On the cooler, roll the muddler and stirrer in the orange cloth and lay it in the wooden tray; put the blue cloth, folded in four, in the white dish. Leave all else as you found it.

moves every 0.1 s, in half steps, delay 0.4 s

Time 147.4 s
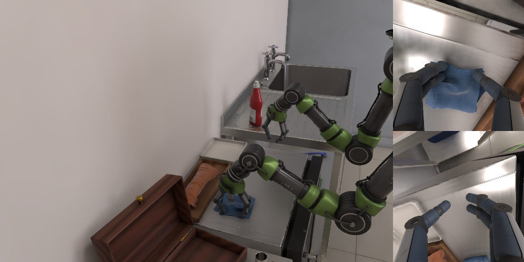C528 R577700603496600498579502439028t500476646i512522646m488522646e656695563 L522714497504600499402504522050t500537645i512471646m488467646e610690462

Lt500492499i500506499m500507499
Lt500500502i500502501m500502501
Lt500503503i500499502m500500502
Lm500499502
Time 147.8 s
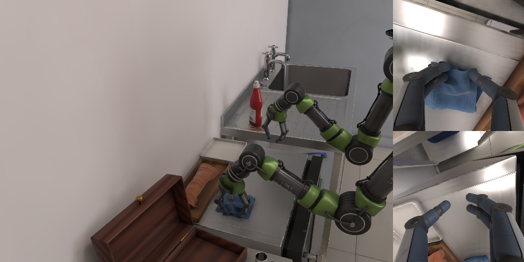C528 R577700603496600498579502439028t500476646i512522646m488522646e656695563 L522714497504600499402504522030t500524643i512479645m488475645e610690462

L502496499t500503501
L502488499t500502501i500500501
L502476499500498500500t500502501
L502462499t500502501i500500501m500499500
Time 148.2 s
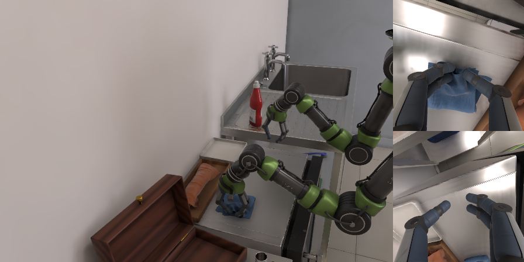C528 R577700603496600498579502439028t500476646i512522646m488522646e656695563 L522714497504600499402504522017t500518643i512485644m488481645e610690462

L502454499500496500500t500509501i500487501m500491501
L502454499t500510501i500486501m500490501
L502460499
L502472499t500505500i500494500
